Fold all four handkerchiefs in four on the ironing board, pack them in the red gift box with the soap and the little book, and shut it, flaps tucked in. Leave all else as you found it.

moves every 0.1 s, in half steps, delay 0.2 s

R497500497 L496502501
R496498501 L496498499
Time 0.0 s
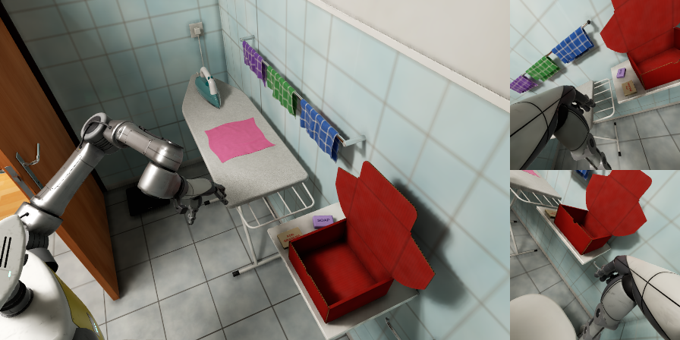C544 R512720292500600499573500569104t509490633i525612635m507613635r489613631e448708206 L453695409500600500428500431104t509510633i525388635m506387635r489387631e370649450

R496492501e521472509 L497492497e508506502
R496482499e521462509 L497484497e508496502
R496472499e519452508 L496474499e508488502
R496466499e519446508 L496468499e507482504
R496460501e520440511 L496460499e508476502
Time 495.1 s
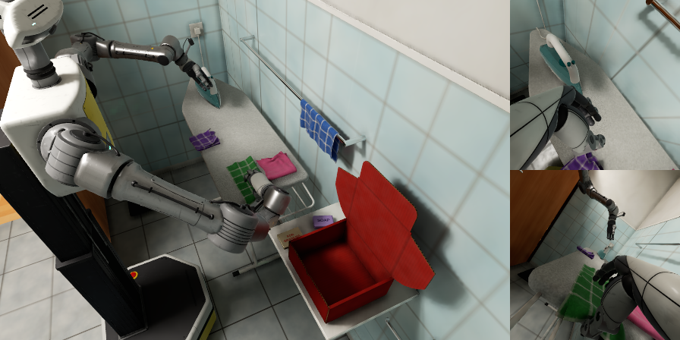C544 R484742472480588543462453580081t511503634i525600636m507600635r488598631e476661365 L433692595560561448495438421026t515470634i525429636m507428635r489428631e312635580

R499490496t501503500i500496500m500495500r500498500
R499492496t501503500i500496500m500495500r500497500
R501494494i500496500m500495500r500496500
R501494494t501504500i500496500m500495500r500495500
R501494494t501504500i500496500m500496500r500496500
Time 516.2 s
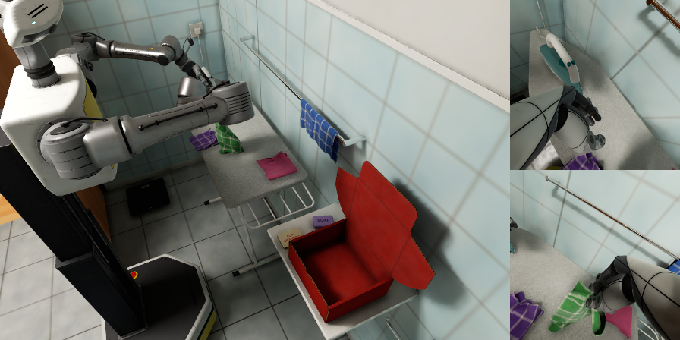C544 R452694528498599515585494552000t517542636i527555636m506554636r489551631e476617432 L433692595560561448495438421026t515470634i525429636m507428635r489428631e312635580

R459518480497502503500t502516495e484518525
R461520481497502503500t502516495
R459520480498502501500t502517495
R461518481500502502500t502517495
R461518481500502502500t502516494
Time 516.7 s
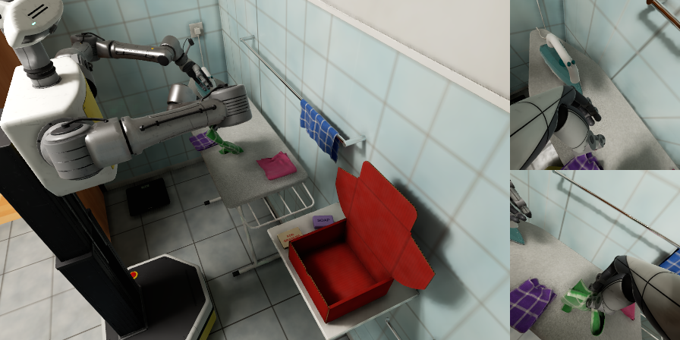C544 R441700523495599513586498550000t517542636i527555636m506554636r489551631e474622435 L433692595560561448495438421026t515470634i525429636m507428635r489428631e312635580

R465516482t502516494
R467514484498502501500t502516494e482512525
R471512485t502516495
R476510488t502516495
R480508489500502502500t502516495
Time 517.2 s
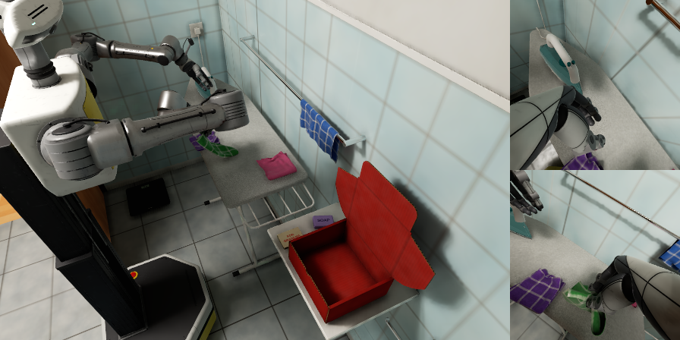C544 R433703520494599512587499549000t517542635i526555636m506554636r489551631e472626438 L433692595560561448495438421026t515470634i525429636m507428635r489428631e312635580

R484506490t502516494
R490504491t502516494
R494504492t502516495
R495502495t502517495
Rt502517495
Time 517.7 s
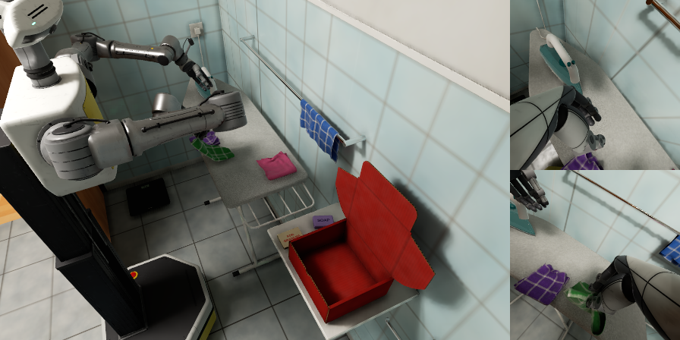C544 R429705518493599512588500548000t517542635i526555636m506554636r489551631e471628438 L433692595560561448495438421026t515470634i525429636m507428635r489428631e312635580

Rt502516494
Rt502516494
Rt502516494
Rt502516495
Rt502516495
R503496497t502517495
R510488500500502498500t502516495
R521476505501504496500t502516494
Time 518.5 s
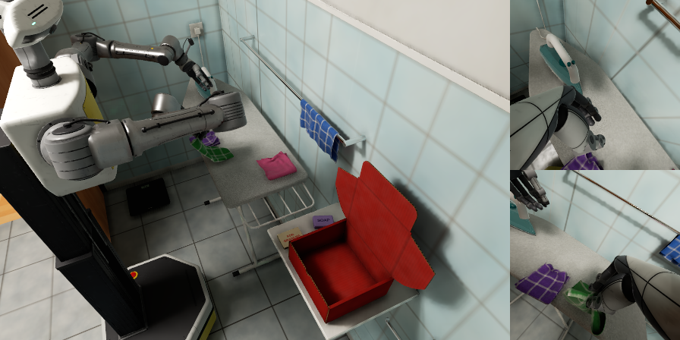C544 R429705518493599512588500548000t517542636i527555636m506554636r489551631e471628438 L433692595560561448495438421026t515470634i525429636m507428635r489428631e312635580

R533464510501506496500t502516494e498474508
R542458514503508497500t502516494e501468504
R546458515503508497500t502516495e501470502
R550458516503508497500t502517495
R549460518501508496500t502517495
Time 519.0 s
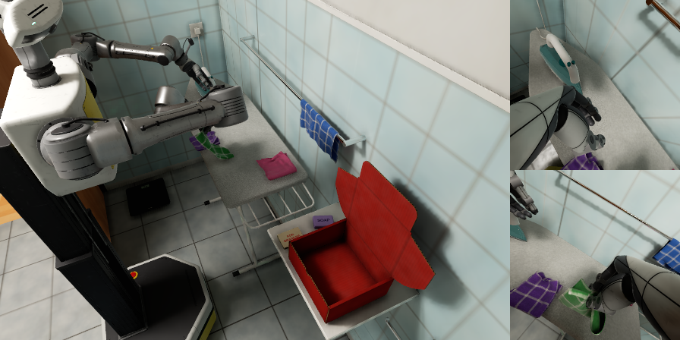C544 R438697522496599514590497544000t517542635i526555636m506554636r489551631e473621437 L433692595560561448495438421026t515470634i525429636m507428635r489428631e312635580

R551464518501510494500t502516494
R551464518503512495500t502516494e493484513
R551466518503512495500t502516494e492482517
R553468519501512494500t502516495e492484519
R553472519501512494500t502516495e487492520
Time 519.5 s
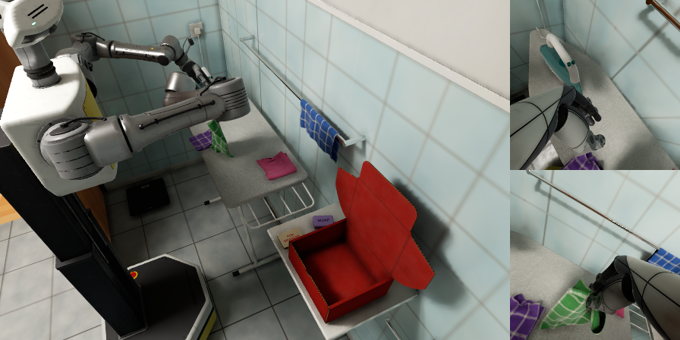C544 R453686528502599515594493534000t517542635i526555636m506554636r489551631e474614436 L433693595560561448495438421026t515470634i525429636m507428635r489428631e312635580

R551476518503510497500t502517495e485496519
R542480514503508497500t502516495
R531484509501506496500t502516494
R516492504500504498500t502516494
Rt502516494
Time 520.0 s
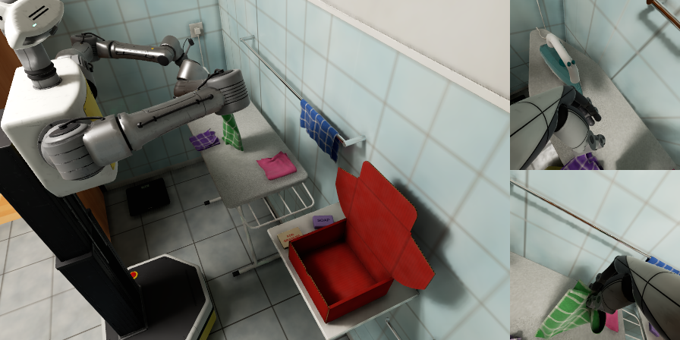C544 R465680533506599516596490527000t517542636i527555636m506554636r489551631e474610436 L433693595560561448495438421026t515470634i525429636m507428635r489428631e312635580

Rt502516495
Rt502516495
Rt502517495
Rt502516495
Rt502516494
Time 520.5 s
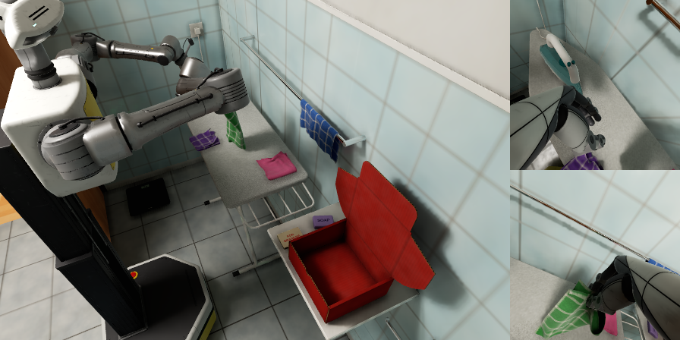C544 R466680534507598516596489526000t517542635i526555636m506554636r489551631e473610436 L433692595560561448495438421026t515470634i525429636m507428635r489428631e312635580

Rt502516494
Rt502516494
Rt502516495
Rt502517495
Rt502517495
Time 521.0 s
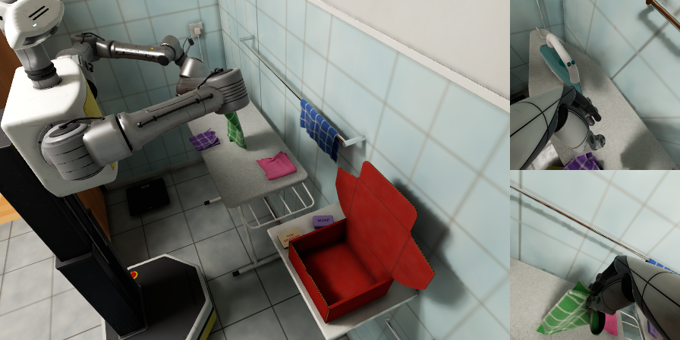C544 R466680534507598516596489526000t517542635i526555636m506554636r489551631e473610436 L433692595560561448495438421026t515470634i525429636m507428635r489428631e312635580

Rt502516495
Rt502516494
Rt502516494
Rt502516494
Rt502516495
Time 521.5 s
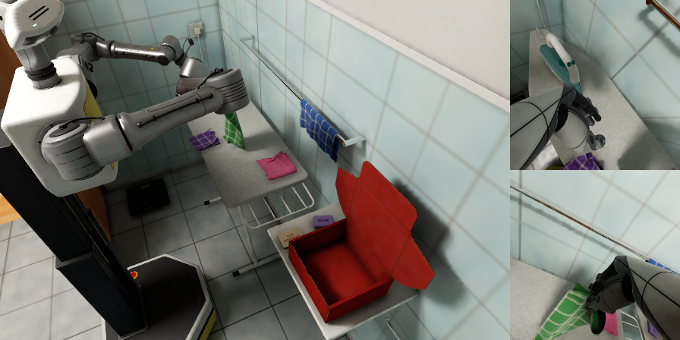C544 R466680534507598516596489526000t517542635i527555636m506554636r489551631e473610436 L433692595560561448495438421026t515470634i525429636m507428635r489428631e312635580

Rt502516495
Rt502516495
Rt502516495
Rt502516494
Rt502516494
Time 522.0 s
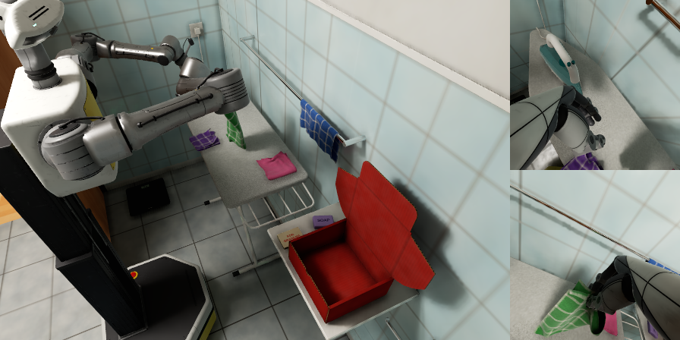C544 R466680534507598516596489526000t517542635i527555636m506554636r489551631e473610436 L433692595560561448495438421026t515470634i525429636m507428635r489428631e312635580

Rt502516494
Rt502517495
Rt502517495
Rt502517495
Rt502516494
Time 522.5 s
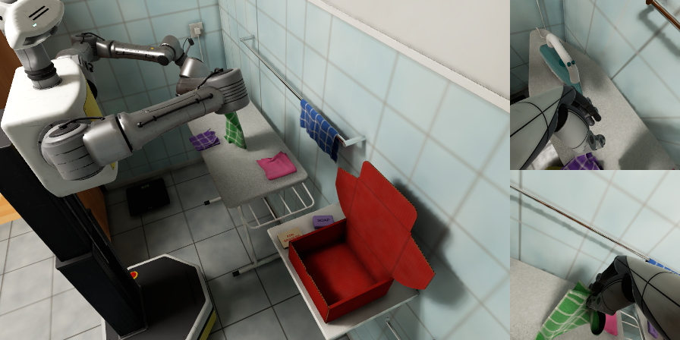C544 R466680534507598516596489526000t517542636i527555636m506554636r489551631e473610436 L433692595560561448495438421026t515470634i525429636m507428635r489428631e312635580

Rt502516494
Rt502516494
Rt502516495
Rt502516495
Rt502516495
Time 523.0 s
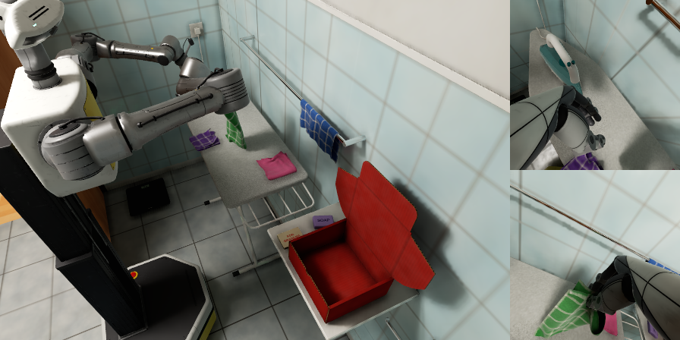C544 R466680534507598516596489526000t517542635i526555636m506554636r489551631e473610436 L433692595560561448495438421026t515470634i525429636m507428635r489428631e312635580

Rt502516495
Rt502516495
Rt502516494
Rt502516494
Rt502516494
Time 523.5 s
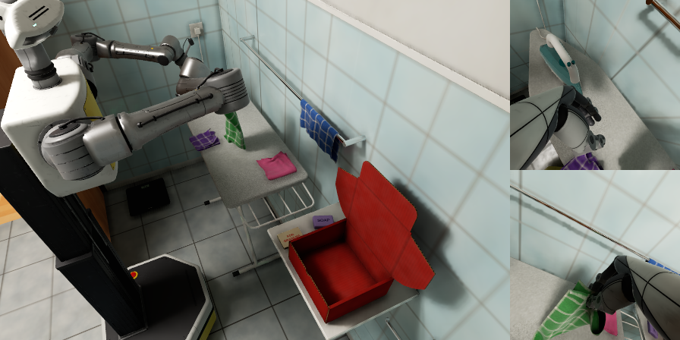C544 R466680534507598516596489526000t517542635i527555636m506554636r489551631e473610436 L433692595560561448495438421026t515470634i525429636m507428635r489428631e312635580

Rt502516495
Rt502517495
Rt502517495
Rt502516495
Rt502516494
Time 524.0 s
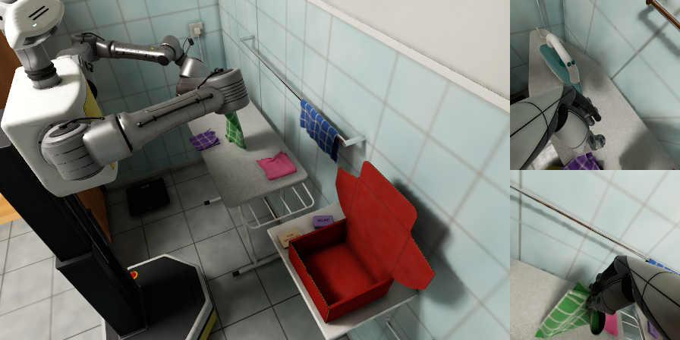C544 R466680534507598516596489526000t517542636i527555636m506554636r489551631e473610436 L433692595560561448495438421026t515470634i525429636m507428635r489428631e312635580

Rt502516494
Rt502516494
R499500496500502500500t502516495
R501500496500504500500t502516495
R505500497502506500500t502517495
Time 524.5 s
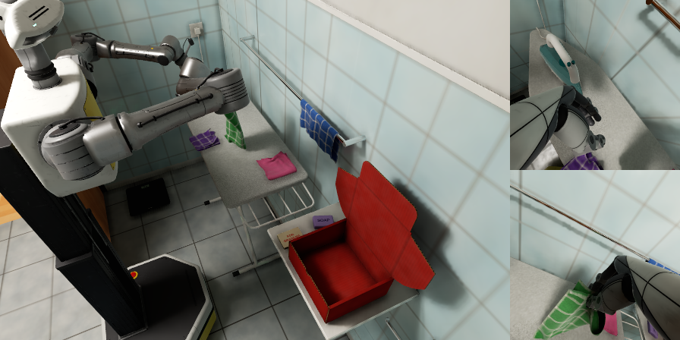C544 R466680534507598516596489526000t517542635i526555636m506554636r489551631e473611436 L433692595560561448495438421026t515470634i525429636m507428635r489428631e312635580

R509498498502510499500t502516495
R511498496502514499500t502516494
R511500496504518499500t502516494
R513500499505524497500t502516494
R515498499505528497500t502516495
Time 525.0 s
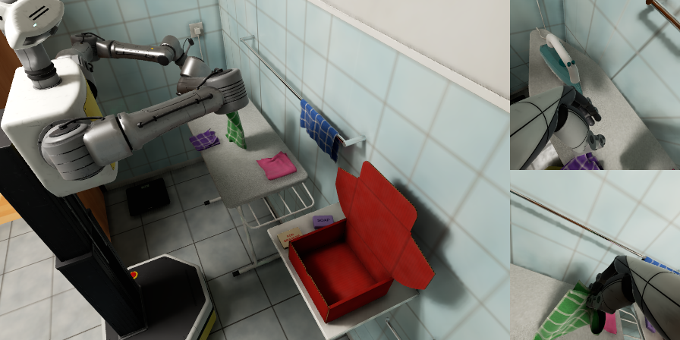C544 R469680534509598517598489515000t517542635i527555636m506554636r489551631e473612438 L433692595560561448495438421026t515470634i525429636m507428635r489428631e312635580

R511498496505530497500t502516495e470514540
R509500496505530497500t502517495e470518542
R509500496507532497500t502516495e468520542
R505502495507534497500t502516494e465524545
R503498495507534497500t502516494
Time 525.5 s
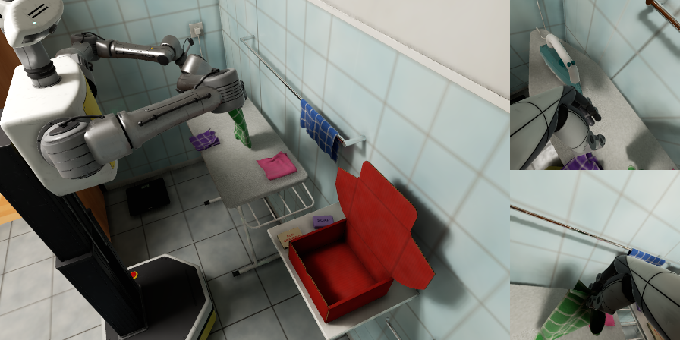C544 R473680535515597519598487487000t517542636i527555636m506554636r489551631e469615443 L433693595560561448496438422026t515470634i525429636m507428635r489428631e312635580

R499502494505532497500t502516494
R499498496505532497500t502516495
R495502495505532497500t502516495
R493504494504524499500t502516495
R492508492502514500500t502516495
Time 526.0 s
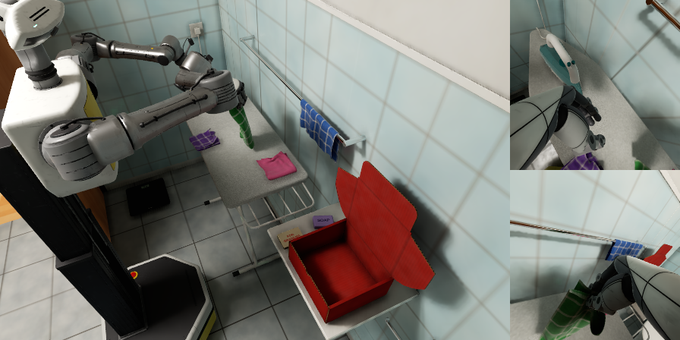C544 R474679535522596519591486460000t517542635i526555636m506554636r489551631e463619449 L433692595560561448495438421026t515470634i525429636m507428635r489428631e312635580

R486516489502506500500t502516495
R480524487502500500500t502516495
R474528488501500502500t502516494e477518519
R470528487501500504500t502516494
R469526484501496504500t502516494
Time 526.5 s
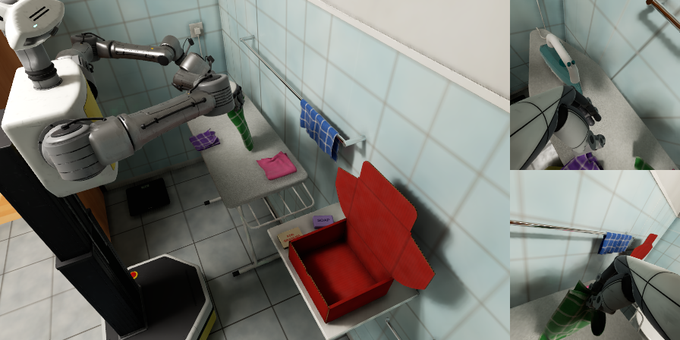C544 R471683533524595519587488452000t517542636i527555636m506554636r489551631e462622450 L433692595560561448495438421026t515470634i525429636m507428635r489428631e312635580

R467526484501494504500t502516495 L497502497
R469522484501492504500t502516495
R467522484499490504500t502517495
R463522483499490506500t502516495
R461522483499490506500t502516495
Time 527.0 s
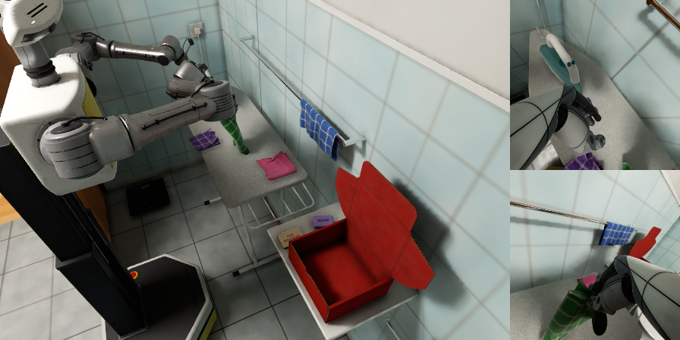C544 R463690531519596521589491456000t517542635i527555636m506554636r489551631e463626449 L433693595560561448495438421026t515470634i525429636m507428635r489428631e312635580

R461520481501490506500t502516494e489514512
R459520480501490504500t502516494e489508512
R461518481499490504500t502516494e490512508
R461518481499486506500t502516495e489512510
R461518481497482505500t502516495e492510506
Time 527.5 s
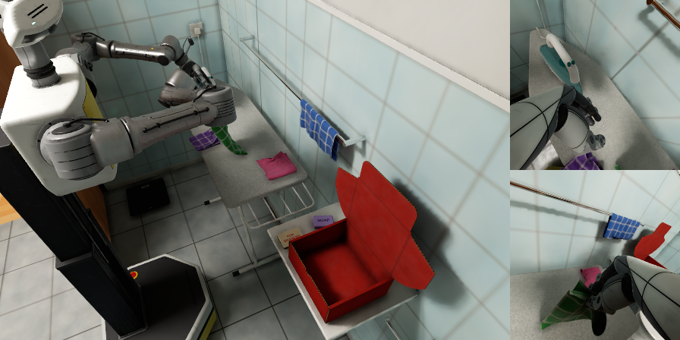C544 R452696526513597522594495466000t517542635i526555636m506554636r489551631e464629447 L433692595560561448495438421026t515470634i525429636m507428635r489428631e312635580

R463516481495476503500t502516495
R463516481495472503500t502516495
R463516481495472503500t502516495
R463516481495472503500t502516495
R463514481496474501500t502516494
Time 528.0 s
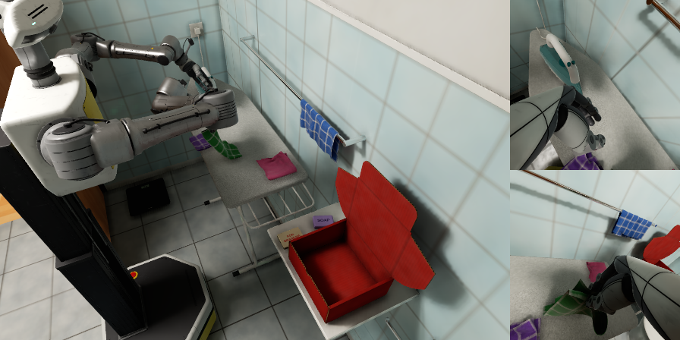C544 R443700523506598521599497484000t517542635i527555636m506554636r489551631e465630445 L433692595560561448495438421026t515470634i525429636m507428635r489428631e312635580

R463514481495474503500t502516494
R465512484497476503500t502516494e497494505
R471510485497480503500t502516495e497494505
R475508486498482501500t502516495
R480508487498486501500t502516495
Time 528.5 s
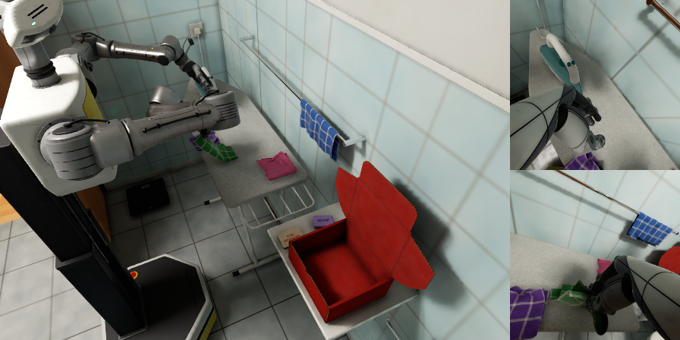C544 R433703519499598517600499509000t517542635i527555636m506554636r489551631e466629444 L433692595560561448495438421026t515470634i525429636m507428635r489428631e312635580

R484506490498488501500t502516495
R487504493500492502500t502516495
R491502494500496500500t502516495
R495500495500498500500t502516494
R497500495t502516494
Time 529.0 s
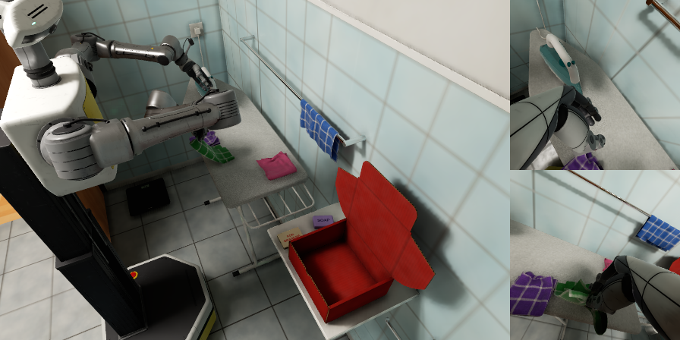C544 R429705517497599516598500519000t517542635i527555636m506554636r489551631e467630444 L433692595560561448495438421026t515470634i525429636m507428635r489428631e312635580

Rt502516494
Rt502516495
Rt502516495
Rt502516495
Rt502516495
R491502494500494500500t502516495
R481504492500488500500t502516495
R481508492500486500500t502516494
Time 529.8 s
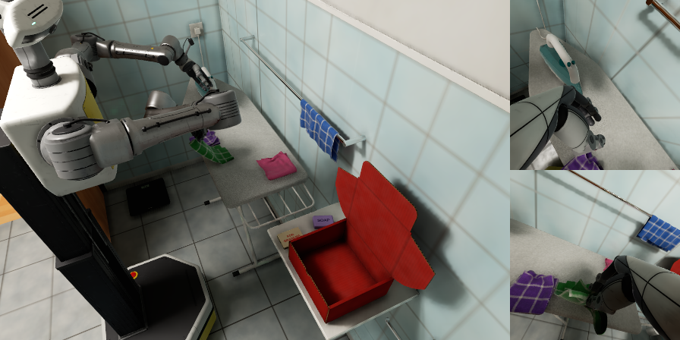C544 R429705517496599516598500521000t517542635i527555636m506554636r489551631e467630443 L433693595560561448495438421026t515470634i525429636m507428635r489428631e312635580

R485512494500486500500t502516494
R491520496498488501500t502516494
R497526497499492504500t502516495e495510503
R500532498499496506500t502516495e493514504
R500536498t502516495
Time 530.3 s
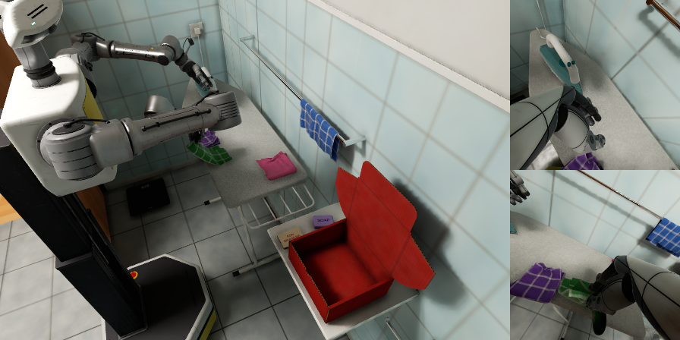C544 R426710516493599514595502532000t517542635i527555636m506554636r489551631e467631443 L433692595560561448495438421026t515470634i525429636m507428635r489428631e312635580

R499536498499498504500t502516495
R499530498t502516495
R499516496t502516495
R499506496t502516494
Rt502516494
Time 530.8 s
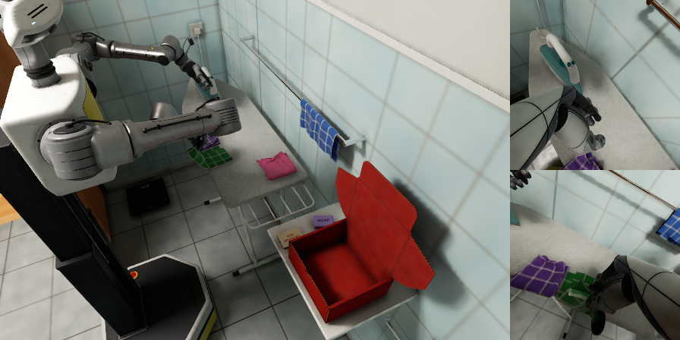C544 R426717516491599513594505533000t517542635i527555636m506554636r489551631e466635442 L433692595560561448495438421026t515470634i525429636m507428635r489428631e312635580

Rt502516494
Rt502516495
Rt502516495
Rt502516495
R500500498500498502500t502516495
R504502501t502516495
R511504505500498502500t502516495
R521508509499498504500t502516494
R526510512498496508500t502516494e502498499
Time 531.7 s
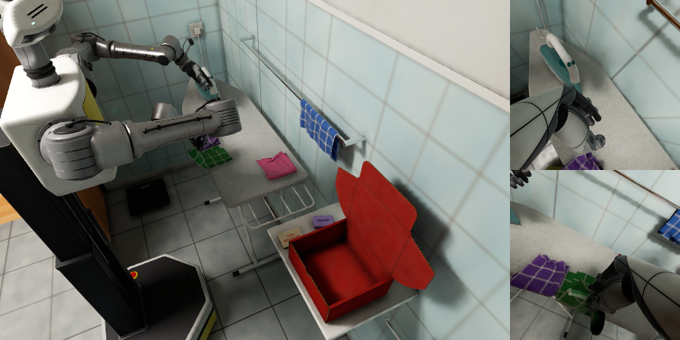C544 R427717517489599512594506533000t517542635i527555636m506554636r489551631e467635441 L433692595560561448495438421026t515470634i525429636m507428635r489428631e312635580

R528512513498496508500t502516494e502496499
R530514513498496508500t502516495
R529516515498496510500t502516495
R527518515498496510500t502516495
R528520513498498510500t502516495
